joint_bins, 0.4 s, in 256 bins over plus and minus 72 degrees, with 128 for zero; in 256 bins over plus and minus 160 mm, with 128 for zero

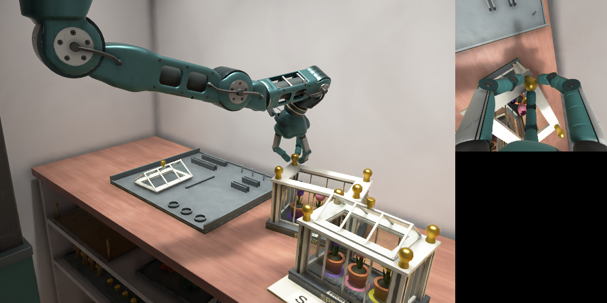R joints 15 67 30 27 -113 30, 684 -99 186, 35 4 -93, 68 -70 22, 28, tips 0 -23 152, 19 11 153, -20 11 152. Torso joints 706. Base. Camera -224 -667 573, 69 64 -34, 69 -73 2

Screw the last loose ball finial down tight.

128 128 128 128 128 129 44 128 130 128 126 126 128 130 127 128 128 128 128 128
